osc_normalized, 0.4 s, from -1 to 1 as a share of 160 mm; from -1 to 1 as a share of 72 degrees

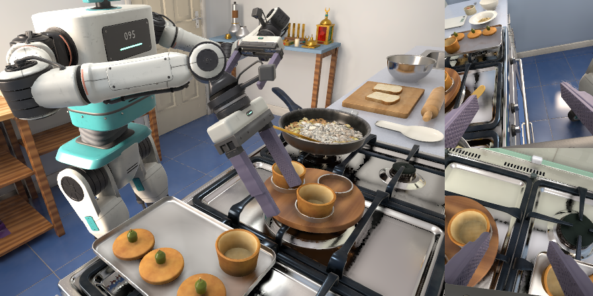R 704 -323 153, 56 -8 -82, -13 -99 1, 90. L 460 91 216, -17 -81 -57, -97 24 -5, 128. Base. Camera 811 -785 493, -38 80 -47, 91 42 -3

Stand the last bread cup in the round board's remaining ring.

[-0.245, -0.456, -0.086, -0.001, -0.044, -0.091, -0.40, 0.000, 0.000, 0.000, 0.000, 0.000, 0.000, -1.00, 0.000, 0.000, 0.000]
